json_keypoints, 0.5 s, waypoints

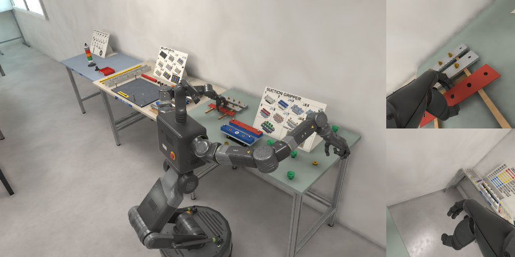R 523 -608 1072, 0 0 -100, 60 -80 0, 46, tips 15 16 124, 23 77 125, 6 78 126, -10 40 66, -22 39 60. L 565 393 871, 0 0 -100, -99 -17 0, 41, tips 15 -18 124, 24 -74 126, 6 -74 125, -9 -40 63, -21 -39 57. Base. Camera -577 -1288 2066, 39 74 -55, 85 -52 -11
{"right": {"points": [523.8, -607.5, 1192.3, 503.6, -581.1, 1072.4, 542.9, -634.0, 1072.3], "thumb": [15.0, 16.2, 123.8], "index": [23.5, 76.6, 125.1], "middle": [6.3, 77.5, 125.8], "ring": [-9.7, 40.3, 65.6], "little": [-21.6, 39.3, 59.7]}, "left": {"points": [564.5, 393.3, 991.4, 534.5, 387.6, 871.4, 594.5, 398.1, 871.4], "thumb": [14.9, -18.2, 124.1], "index": [23.9, -74.3, 125.6], "middle": [6.4, -73.9, 125.3], "ring": [-9.4, -40.1, 63.1], "little": [-20.9, -39.2, 57.0]}, "base": [0.0, 0.0, 0.000]}

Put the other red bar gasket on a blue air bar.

{"right": {"points": [524.0, -607.9, 1191.9, 503.7, -581.4, 1071.9, 543.2, -634.6, 1071.8], "thumb": [14.8, 16.1, 123.8], "ring": [-9.7, 40.2, 65.0], "little": [-21.0, 39.2, 58.8]}, "left": {"points": [557.9, 375.0, 1069.1, 535.2, 371.3, 949.1, 580.5, 379.4, 949.1], "thumb": [15.0, -22.4, 123.5], "index": [23.9, -71.7, 125.2], "middle": [6.4, -70.9, 125.3], "ring": [-9.5, -40.3, 61.9], "little": [-20.9, -40.2, 55.5]}, "base": [-0.2, -0.1, 0.001]}
